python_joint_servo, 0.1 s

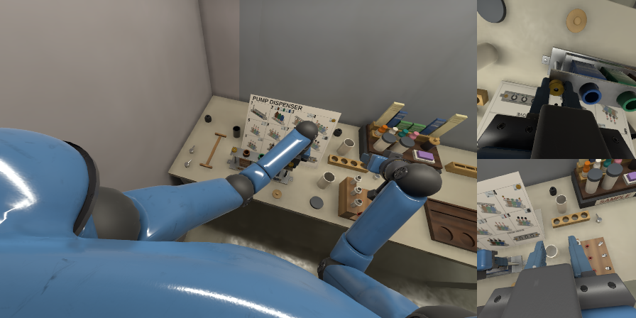R joints 16 9 133 10 -98 -9, 541 -311 1124, 71 -3 -70, -4 -100 0, 40. L joints -31 37 63 0 -101 -146, 565 -78 938, 0 0 -100, -5 100 0, 24. Torso joints 742. Base. Head 18 58. Camera 96 21 1653, 50 16 -85, 31 -95 0
right.servo_j([0.284, 0.153, 2.330, 0.172, -1.706, -0.151])
right.gripper.move(0.040)
left.servo_j([-0.544, 0.648, 1.107, 0.001, -1.754, -2.550])
left.gripper.move(0.024)
torso.move(0.742)
base.move(0.000, 0.000, 0.000)
head.move(0.310, 1.017)

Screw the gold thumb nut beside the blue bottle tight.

left.servo_j([-0.544, 0.649, 1.104, 0.001, -1.753, -2.864])
left.gripper.move(0.037)
head.move(0.308, 1.017)
